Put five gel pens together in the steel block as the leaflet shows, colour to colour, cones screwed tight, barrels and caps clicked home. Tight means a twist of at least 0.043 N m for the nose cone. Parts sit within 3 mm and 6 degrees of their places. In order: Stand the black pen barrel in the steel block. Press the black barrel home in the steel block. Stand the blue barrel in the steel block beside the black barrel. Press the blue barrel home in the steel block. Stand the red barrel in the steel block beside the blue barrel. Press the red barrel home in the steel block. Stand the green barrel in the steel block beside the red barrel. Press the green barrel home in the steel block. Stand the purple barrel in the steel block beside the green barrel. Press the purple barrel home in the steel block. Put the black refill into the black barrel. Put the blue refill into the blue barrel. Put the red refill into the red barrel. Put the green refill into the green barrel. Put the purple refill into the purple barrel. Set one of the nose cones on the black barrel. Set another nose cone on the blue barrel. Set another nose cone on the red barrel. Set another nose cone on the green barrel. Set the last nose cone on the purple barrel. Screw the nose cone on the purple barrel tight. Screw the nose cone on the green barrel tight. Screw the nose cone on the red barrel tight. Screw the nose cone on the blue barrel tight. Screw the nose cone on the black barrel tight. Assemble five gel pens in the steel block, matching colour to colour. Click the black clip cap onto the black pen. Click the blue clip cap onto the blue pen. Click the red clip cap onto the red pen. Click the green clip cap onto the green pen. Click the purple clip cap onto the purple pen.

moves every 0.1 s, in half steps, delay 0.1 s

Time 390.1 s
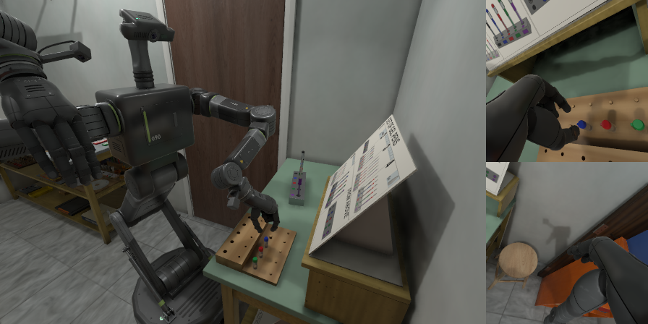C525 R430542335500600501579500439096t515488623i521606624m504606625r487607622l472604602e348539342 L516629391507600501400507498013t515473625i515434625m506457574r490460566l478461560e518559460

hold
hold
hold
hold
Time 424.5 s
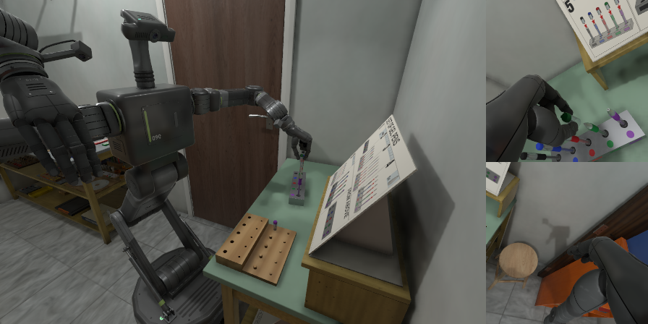C525 R430542336500600500579500439096t515488623i521606624m504606625r487607622l472604602e348539342 L561602472507600498404507528003t515466624i516442626m507455565r490458557l478458552e514549556

hold
hold
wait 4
L499500497
hold
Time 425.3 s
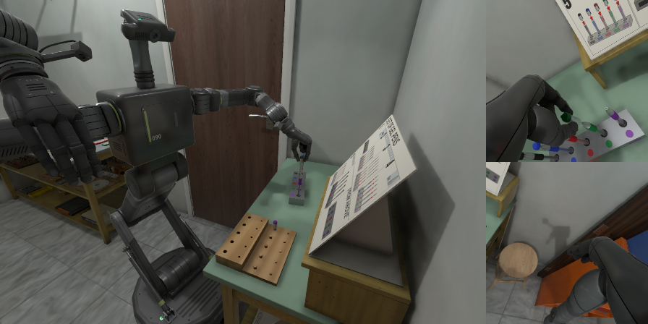C525 R431542335500600500579500439096t515488623i521606624m504606625r487607622l472604602e348539342 L562604471507600498404507527003t515466624i516442626m507455565r490458557l478458552e515549556

hold
hold
L503508499t502492498
L503518499
L503526499
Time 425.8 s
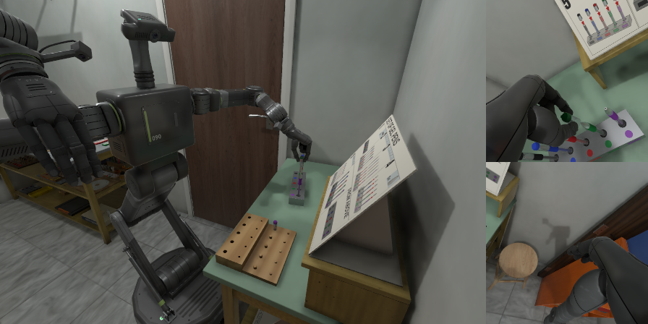C525 R431542335500600500579500439096t515488623i521606624m504606625r487607622l472604602e348539342 L562605471507600498404507528003t515466624i516442626m507455565r490458557l478458552e515550555

L500530500
L500530500
L500528500
hold
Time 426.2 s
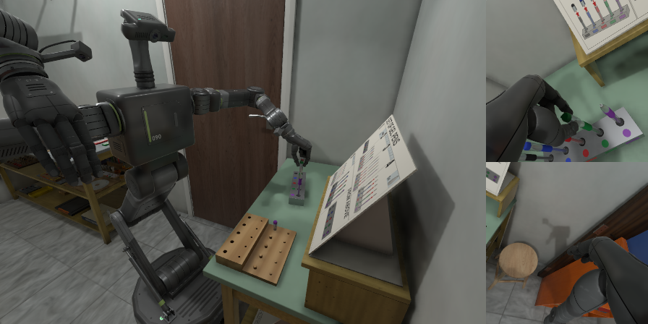C525 R431542335500600500579500439096t515488623i521606624m504606625r487607622l472604602e348539342 L562611471507600498404507528003t516466624i516442626m507455565r490458557l478458552e515551555

L500506500
hold
hold
hold
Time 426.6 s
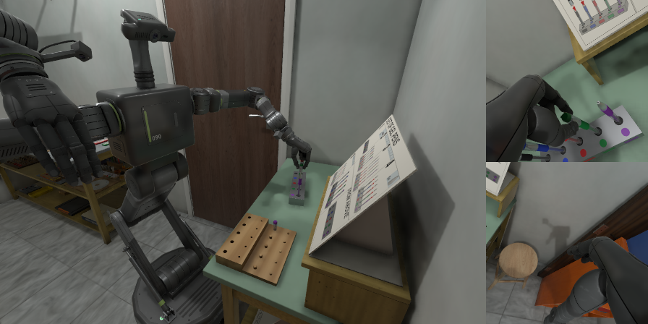C525 R431542335500600500579500439096t515488623i521606624m504606625r487607622l472604602e348539342 L562612471507600498404507527003t516466624i516442626m507455565r490458557l478458552e515551555

Lt502484494i503516494m500500501r500500501l501501501
L502500501t503472488i505527487
L502506501t505465482i507534481m500500499r500499500
L501512503r500499499l500499499
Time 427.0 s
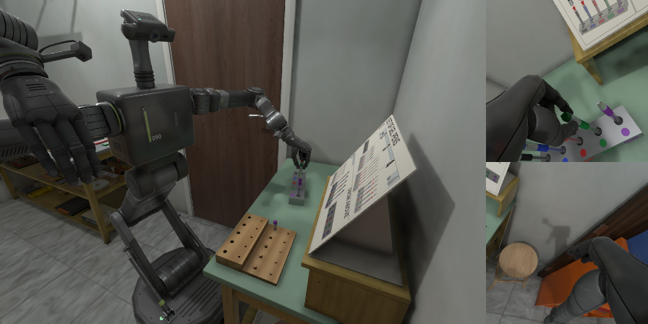C525 R431542335500600500579500439096t515488623i521606624m504606625r487607622l472604602e348539342 L562612471507600498404507528001t516465624i516442626m507455565r490458558l479459553e515551555

L499516502t505466483m500500498r500499498
L498518504t505467484l500499498
L500522506
L500524506
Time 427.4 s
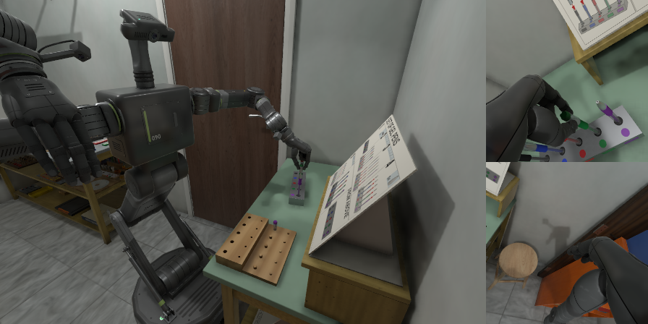C525 R430542335500600500579500439096t515488623i521606624m504606625r487607622l472604602e348539342 L562613471508600498404508528000t515464624i516442625m507455564r490457557l478458552e515552555

L500522506501500503500
hold
hold
hold
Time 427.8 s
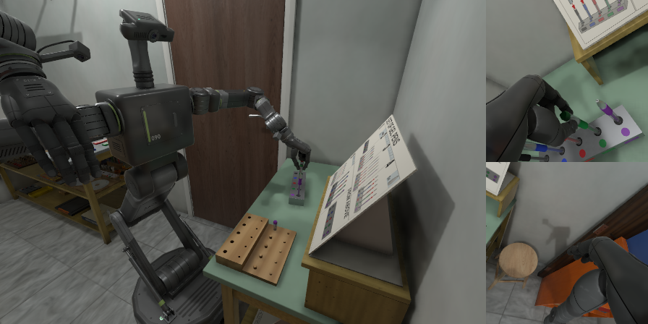C525 R430542335500600500579500439096t515488623i521606624m504606625r487607622l472604602e348539342 L562614471508600497404509528000t516464624i516442625m507455563r490457556l478458551e515552555

L500508500t503474488i506529486m500500499
L501496498t502479492i504524490
L502492496t502483494i504520492
L503488499t502485495i503517493
L501488498t501487496i500515495
